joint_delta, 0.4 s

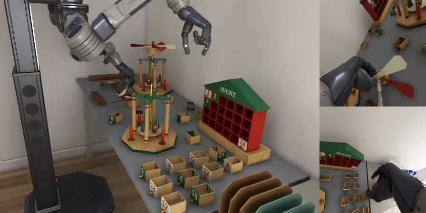R joints 89 84 -49 76 65 -91 6, 404 -623 443, 0 0 -100, 86 -50 0, 22, tips 15 21 124, 15 73 126, 7 43 74, -10 40 66, -21 39 59. L joints 54 40 -107 114 16 -70 28, 393 52 130, 4 11 -99, -81 59 3, 7, tips 14 -35 124, 23 -57 125, 6 -57 125, -10 -43 56, -22 -42 51. Torso joints 648. Base. Camera -63 -1313 568, 41 83 -37, 90 -43 4

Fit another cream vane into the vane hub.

R500500500502500499502501t500500500i501500499m500500500r500500500l500500500 L469427524391443580560493t500488496i500507498m499508497r500500500l500500500 B500500500
